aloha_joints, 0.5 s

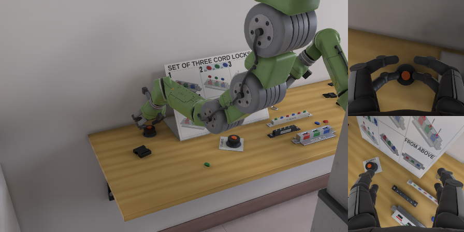R joints 6 6 -2 122 69 -123 95, 522 -134 188, 43 39 -81, 67 -74 0, 126, tips 18 -74 147, 18 74 147, -18 74 147, -18 -74 147. L joints 14 15 17 57 17 -63 108, 677 352 45, 56 15 -81, 26 -97 0, 26, tips 18 21 131, 18 -21 130, -18 -21 130, -18 21 130. Torso joints 770. Base. Camera -571 665 801, 82 -28 -50, -33 -94 -1
[0.252, 0.258, 0.302, 0.999, 0.290, -1.092, 1.877, 0.21, 0.018, 0.021, 0.131, 0.018, -0.021, 0.130, -0.018, -0.021, 0.130, -0.018, 0.021, 0.130, 0.108, 0.100, -0.034, 2.130, 1.201, -2.143, 1.658, 1.00, 0.018, -0.074, 0.147, 0.018, 0.074, 0.147, -0.018, 0.074, 0.147, -0.018, -0.074, 0.147, 0.770, 0.000, 0.000, 0.000]

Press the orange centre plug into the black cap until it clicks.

[0.251, 0.249, 0.314, 1.010, 0.295, -1.111, 1.885, 0.14, 0.018, 0.016, 0.131, 0.018, -0.016, 0.130, -0.018, -0.016, 0.130, -0.018, 0.016, 0.130, 0.108, 0.100, -0.034, 2.131, 1.201, -2.143, 1.658, 1.00, 0.018, -0.074, 0.147, 0.018, 0.074, 0.147, -0.018, 0.074, 0.147, -0.018, -0.074, 0.147, 0.770, 0.000, 0.000, 0.000]
